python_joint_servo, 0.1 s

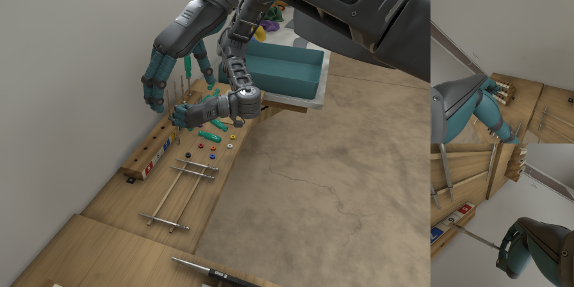R joints -2 36 -53 122 -65 -91 4, 404 -262 189, 36 -92 -12, 93 37 0, 0, tips 18 37 106, 19 53 108, 7 45 63, -10 42 56. L joints 91 23 -78 108 58 -96 79, 514 -7 422, 0 0 -100, -100 0 0, 96, tips 15 12 123, 21 -106 124, 4 -106 125, -13 -107 122. Torso joints 617. Base. Camera 733 369 667, -46 -60 -65, -79 61 0
right.servo_j([-0.035, 0.630, -0.925, 2.131, -1.139, -1.581, 0.063])
right.gripper.move(0.000)
right.move_thumb(0.018, 0.037, 0.106)
right.move_index(0.019, 0.053, 0.108)
right.move_middle(0.007, 0.045, 0.063)
right.move_ring(-0.010, 0.042, 0.056)
left.servo_j([1.590, 0.404, -1.358, 1.878, 1.008, -1.681, 1.380])
left.gripper.move(0.096)
left.move_thumb(0.015, 0.012, 0.123)
left.move_index(0.021, -0.106, 0.124)
left.move_middle(0.004, -0.106, 0.125)
left.move_ring(-0.013, -0.107, 0.122)
torso.move(0.617)
base.move(0.000, 0.000, 0.000)

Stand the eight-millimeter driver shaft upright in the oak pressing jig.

right.servo_j([-0.123, 0.777, -0.831, 2.176, -1.090, -1.582, 0.163])
right.move_thumb(0.018, 0.043, 0.103)
right.move_index(0.020, 0.047, 0.105)
left.servo_j([1.591, 0.403, -1.358, 1.877, 1.009, -1.682, 1.379])
